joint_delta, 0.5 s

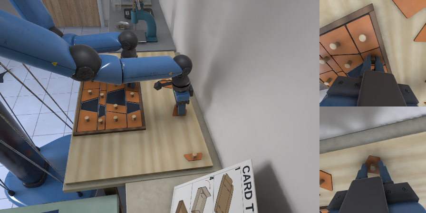R joints -14 45 37 -2 -75 15, 679 -70 40, 12 0 -99, -1 -100 0, 35. L joints -17 10 94 0 -104 77, 480 92 44, 0 0 -100, 86 -51 0, 14. Torso joints 732. Base. Camera 473 -619 682, 14 66 -74, 99 -14 6

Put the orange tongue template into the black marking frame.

R500501498500501500465 L500501500500500500521 B500500500
